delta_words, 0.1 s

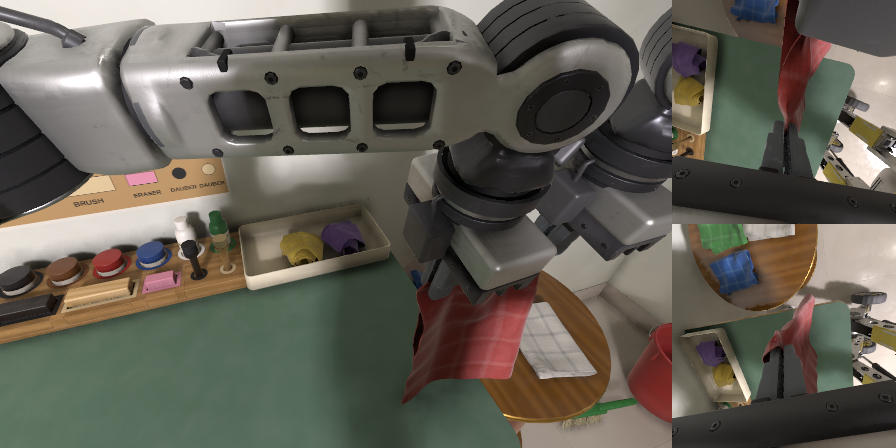R 213 237 260, -6 97 21, 30 22 -93, 3. L 100 240 222, 1 97 24, 32 22 -92, 4. Base. Head -10 37. Camera 1264, 0 60 80, 100 0 0

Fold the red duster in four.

R right 1 down 1 near 1 tipaway 0 open 3 L right 0 cw 1 close 4 B500500500
